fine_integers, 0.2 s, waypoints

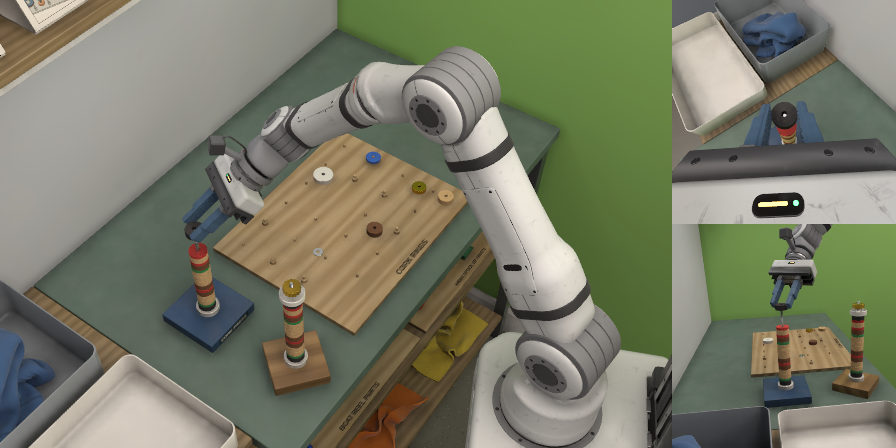R 657 -159 1055, 63 44 -64, 57 -82 1, 30. Base. Camera 242 740 2175, 13 -64 -76, -98 -20 0
65660,-15854,105452,-25193,-7961,-11758,3015,0,0,0

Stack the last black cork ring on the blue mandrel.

65675,-15856,105125,-25197,-7962,-11761,69,2,-1,0
